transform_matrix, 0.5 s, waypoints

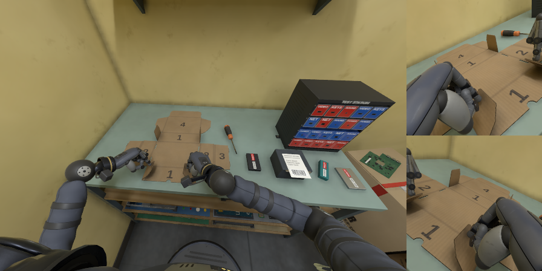R 430 110 57, 14 46 -88, 90 30 30, 0, tips 21 44 81, 17 48 125, 6 44 74, -10 40 66, -22 39 59. L 423 287 58, 18 -45 -87, -92 24 -31, 0, tips 21 -44 81, 17 -48 125, 6 -43 74, -10 -40 66, -22 -39 59. Base. Head 7 46. Camera 130 10 571, 69 8 -72, 12 -99 0
right matrix: -0.403 0.905 0.140 0.430 0.835 0.301 0.460 0.110 0.374 0.302 -0.877 0.057; gripper: 0.000; thumb: 0.021 0.044 0.081; index: 0.017 0.048 0.125; middle: 0.006 0.044 0.074; ring: -0.010 0.040 0.066; little: -0.022 0.039 0.059
left matrix: -0.347 -0.921 0.177 0.423 -0.860 0.237 -0.452 0.287 0.374 -0.309 -0.874 0.058; gripper: 0.000; thumb: 0.021 -0.044 0.081; index: 0.017 -0.048 0.125; middle: 0.006 -0.043 0.074; ring: -0.010 -0.040 0.066; little: -0.022 -0.039 0.059
base: 0.000 0.000 0.000
head: 0.120 0.800

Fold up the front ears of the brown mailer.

right matrix: -0.403 0.905 0.141 0.428 0.835 0.300 0.462 0.136 0.375 0.303 -0.876 0.023; thumb: 0.022 0.045 0.080; index: 0.017 0.049 0.125; ring: -0.010 0.040 0.067
left matrix: -0.348 -0.921 0.178 0.424 -0.860 0.237 -0.453 0.261 0.375 -0.310 -0.874 0.024; middle: 0.006 -0.043 0.075; little: -0.022 -0.039 0.060
base: 0.000 0.000 -0.001
